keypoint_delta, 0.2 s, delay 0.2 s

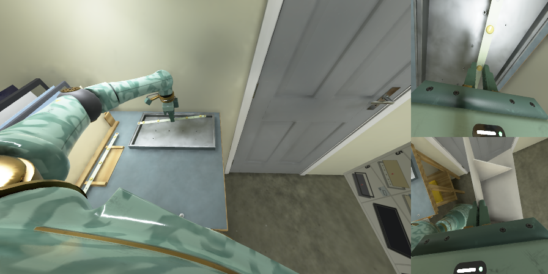R 537 221 17, -3 90 43, 99 9 -12, 3. L -175 501 532, 0 100 0, -16 0 99, 15. Base. Head 22 51. Camera 557, 0 78 63, 100 0 0

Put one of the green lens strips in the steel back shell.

R500499500504501499495500500 L511535525507499494495499504 B500500500
